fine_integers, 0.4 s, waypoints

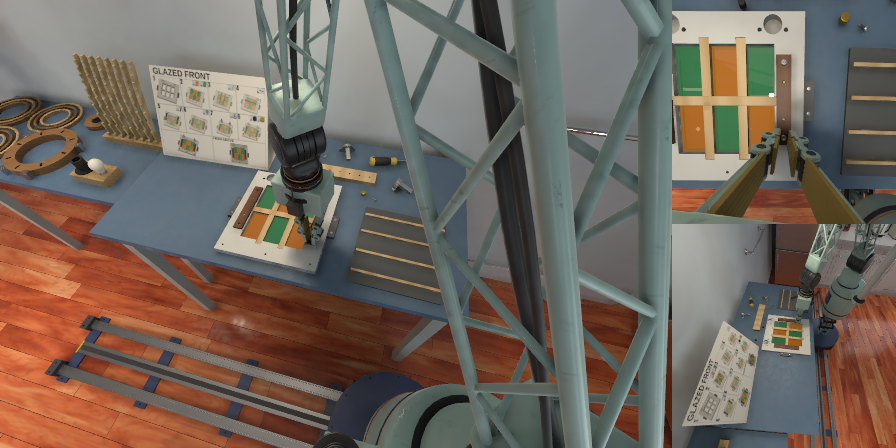R 442 398 911, 0 0 -100, -14 -99 0, 15. Base. Camera 49 227 1581, 55 14 -82, 24 -97 0
44213,39792,91112,-31327,2203,-58,1514,0,0,0

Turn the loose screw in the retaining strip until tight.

44219,39792,91011,-31327,2215,-21,6,7,-16,-4
